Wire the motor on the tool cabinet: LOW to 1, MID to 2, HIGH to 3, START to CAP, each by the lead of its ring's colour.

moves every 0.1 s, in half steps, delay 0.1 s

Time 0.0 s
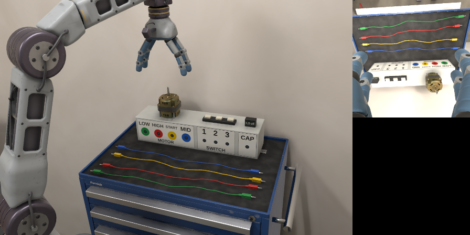C526 R489581509500600500408500540126t518426647i518574647m482574647r482426647e420550452

hold
R493500503500496500500t500504500i500496500m500496500r500504500
R486500508500492500500t500507500i500493500m500493500r500507500
R470502514500484500500t500510500i500490500m500490500r500510500
R455506519500476500500t500510500i500490500m500490500r500510500
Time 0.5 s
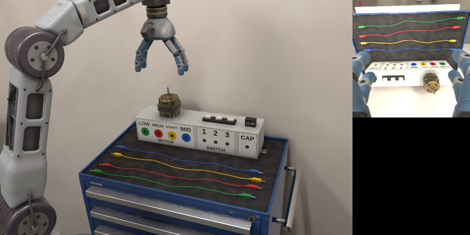C526 R487581510500600500407500536120t518432647i518568647m482568647r482432647e419549452

R443508523500470500500t500509500i500490500m500490500r500510500
R440512523500468500500t500506500i500490500m500490500r500510500
R439518521500466500500t500505500i500489500m500489500r500511500
R440522516502466501500t500505500i500489500m500489500r500511500
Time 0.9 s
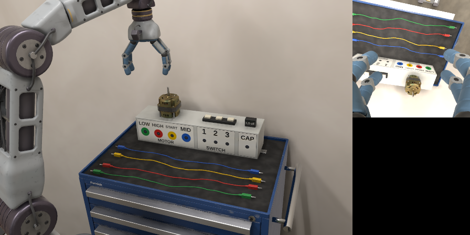C526 R475583515501600500401501515097t518443647i518555647m482555647r482445647e413548449

R443526516502466501500t500507500i500489500m500489500r500511500
R444530514499468502500t500508500i500489500m500489500r500511500
R445536512499468502500t500508500i500489500m500489500r500511500
R447540509500468500500t500508500i500489500m500489500r500511500
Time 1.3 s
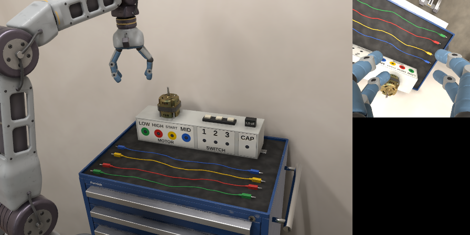C526 R462590518500600500401500490075t518451647i518542647m482542647r482458647e406546445

R449542506502468501500t500508500i500489500m500489500r500512500
R451546507502470501500t500508500i500488500m500488500r500512500
R453550503500472500500t500509500i500488500m500488500r500512500
R456554503500472500500t500510499i500494499m500494499r500506499
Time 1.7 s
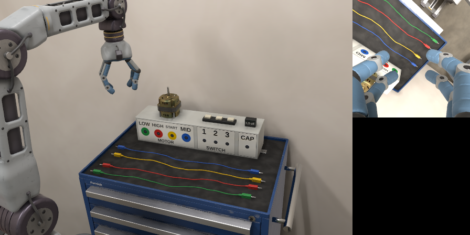C526 R451599519500600500406500467051t518461647i518529647m482529647r482472647e401545441

R458556502500472500500t500511500i500494500m500494500r500506500
R461558501500474500500t500511500i500497500m500497500r500503500
R463560498500474500500t500501500i500498500m500498500r500502500
R466562497501476503500t500510497i500483494m500483494r500517494
